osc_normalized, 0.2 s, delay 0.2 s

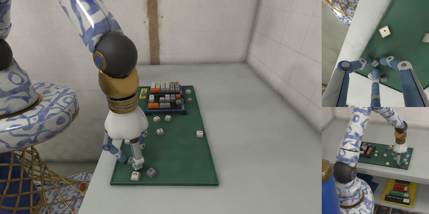R 463 -182 25, -1 0 -100, 100 2 -1, 27, tips 0 -22 146, 18 11 146, -19 11 147. Base. Camera 554 -497 372, -4 84 -54, 100 3 -3

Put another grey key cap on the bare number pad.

[0.001, 0.000, -0.003, 0.000, 0.000, 0.000, 0.98, 0.000, 0.020, 0.000, -0.013, -0.008, 0.001, 0.026, -0.015, 0.001, 0.000, 0.000, 0.000]
